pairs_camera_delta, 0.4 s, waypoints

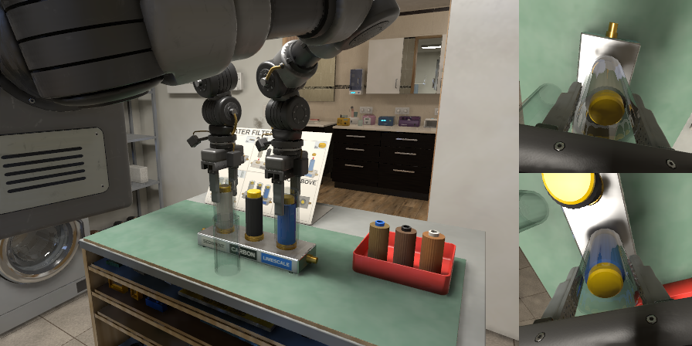R 63 75 795, 2 97 23, 58 -20 79, 56. L -89 54 888, 1 97 23, 58 -19 79, 56. Base. Camera 402, -1 -97 -23

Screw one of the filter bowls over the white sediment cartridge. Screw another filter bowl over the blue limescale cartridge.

R: position x=+0 y=+2 z=+1 rotation rx=+0.6 ry=+50.9 rz=+12.9 grip=-9 | L: position x=+0 y=+2 z=+1 rotation rx=+0.4 ry=+51.4 rz=+12.3 grip=-9 | base forward=+0 left=+0 turn_left=+0.0
